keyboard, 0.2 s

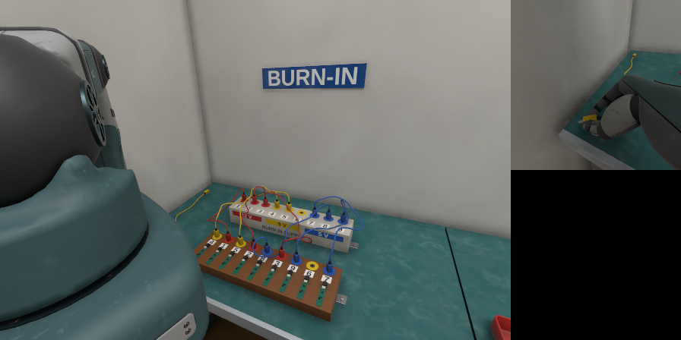R -414 482 604, -67 71 22, 30 -1 95, 2, tips 16 34 124, 16 58 125, 6 44 66. Base. Camera 508, -2 39 92, 100 6 0

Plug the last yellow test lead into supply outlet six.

> a1 r9 w1 k2 q3 l6 x2 index 0 -1 -1 middle 0 0 -1
